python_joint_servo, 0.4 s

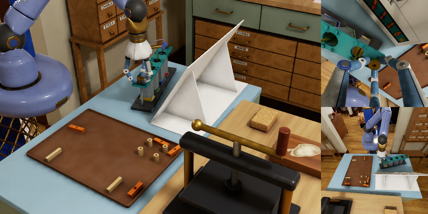R joints -68 44 -64 100 43 65 65, 486 191 931, 0 0 -100, 27 -96 0, 24, tips 0 -20 146, 17 10 146, -17 10 146. Torso joints 505. Base. Camera 1264 -802 1660, -48 68 -56, 83 56 -3
arm.servo_j([-1.194, 0.766, -1.114, 1.745, 0.758, 1.127, 1.133])
arm.gripper.move(0.024)
arm.move_thumb(0.000, -0.020, 0.146)
arm.move_index(0.017, 0.010, 0.146)
arm.move_middle(-0.017, 0.010, 0.146)
torso.move(0.505)
base.move(0.000, 0.000, 0.000)

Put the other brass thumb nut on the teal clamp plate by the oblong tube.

arm.servo_j([-1.258, 0.882, -1.269, 1.741, 0.896, 1.230, 1.869])
arm.gripper.move(0.009)
arm.move_thumb(0.000, -0.011, 0.142)
arm.move_index(0.004, 0.003, 0.140)
arm.move_middle(-0.005, 0.002, 0.139)
